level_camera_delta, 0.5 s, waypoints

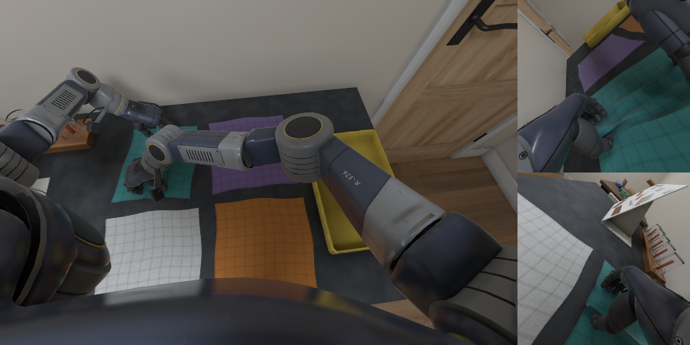R -312 637 252, -1 100 0, -100 -1 -9, 54, tips 15 13 124, 21 83 126, 4 82 125, -13 83 122, -28 84 109. L -326 637 442, 2 100 0, -100 2 -9, 35, tips 16 -27 123, 21 -79 126, 4 -75 125, -13 -73 122, -28 -75 109. Base. Head 6 64. Camera 652, 0 90 43, 100 0 0

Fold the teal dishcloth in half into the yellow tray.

R501503499500500500477t501516498i500491499m500495499r500494500l500493500 L498503499500500501517t499515501i500499500m500496501r500493500l500492500 B500500500 E500500
